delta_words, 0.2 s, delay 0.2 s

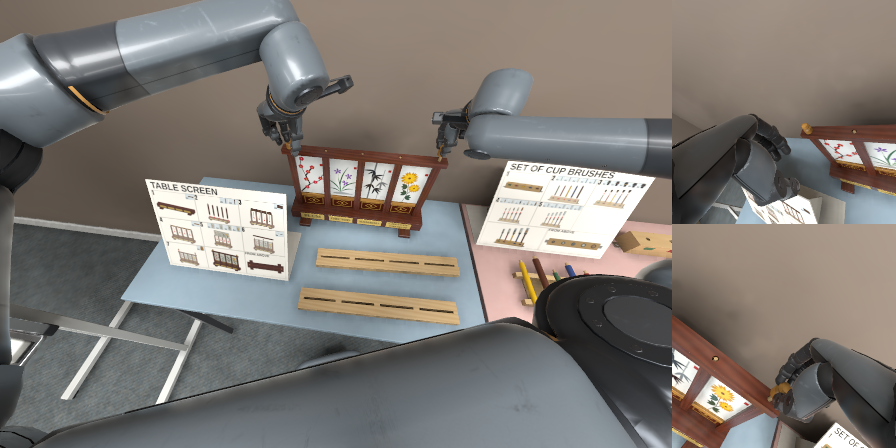R 287 373 507, 6 100 7, 14 -8 99, 11, tips 17 34 123, 25 61 124, 6 62 124, -14 43 56. L -108 314 444, -4 100 6, 60 7 -80, 34, tips 17 -22 124, 26 -72 125, 6 -73 124, -13 -40 67. Base. Head -12 55. Camera 722, 0 82 57, 100 0 0

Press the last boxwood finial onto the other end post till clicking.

R right 2 down 3 tipleft 1 close 11t501509497i500496499m500494497r500500500 L tipaway 0 close 1t500501500i500499500m500500500r500500499 B500500500
